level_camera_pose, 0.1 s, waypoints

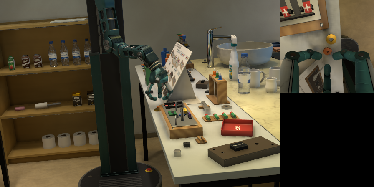R 62 511 1748, 0 100 0, -82 0 57, 32, tips 0 -25 136, 21 12 136, -21 12 136. Base. Camera 1373, -2 26 97, 100 7 0
R516628687500600500418500557032t500500500i500500500m500500500 B500500500

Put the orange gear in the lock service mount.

R516635687500600500418500557033i500501500 B499500500
